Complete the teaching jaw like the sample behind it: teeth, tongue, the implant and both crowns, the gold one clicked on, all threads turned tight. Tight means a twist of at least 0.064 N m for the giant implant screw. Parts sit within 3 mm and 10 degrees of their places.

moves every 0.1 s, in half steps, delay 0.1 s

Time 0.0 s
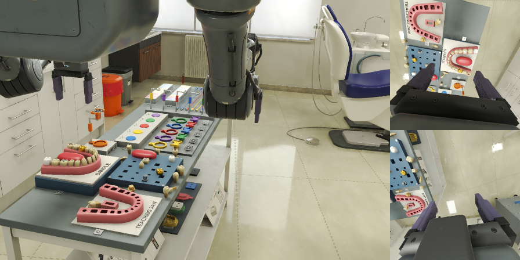C523 R539607518500600500597500474094e521562429 L409604545500600500403500526094e404562461

hold
B502499500
B506496500
B512493500
B519489500
B525485500
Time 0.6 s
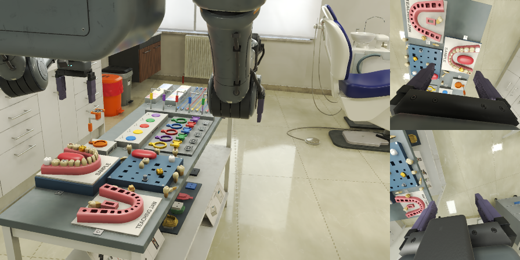C523 R543608522500600500597500474094e525562433 L413604549500600500403500526094e408562465

B530482500
B536479501
B541476501
B545473500
B549471500
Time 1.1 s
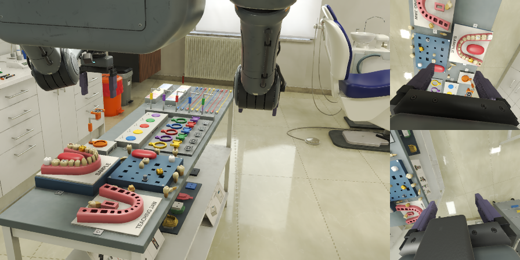C523 R560607538500600500597500474094e542562450 L430604566500600500403500526094e425562481

B552469501
B555467501
B558466500
B560465500
B561464501
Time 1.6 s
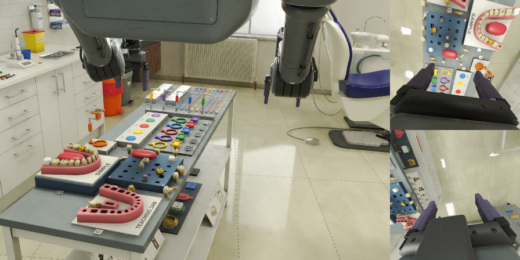C523 R585607564500600500597500474094e568562475 L455604591500600500403500526094e450562507

B561463501
B561464500
B560464500
B559465501
B557466501
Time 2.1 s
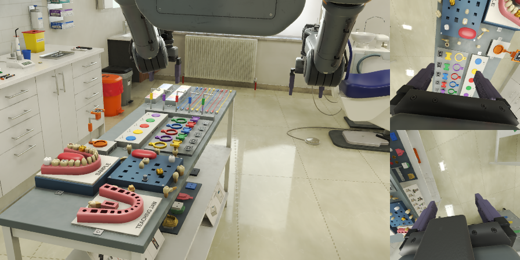C523 R613607591500600500597500475094e595562503 L483604618500600500403500525094e478562534

B555468500
B552469500
B548471500
B543474501
B539477501
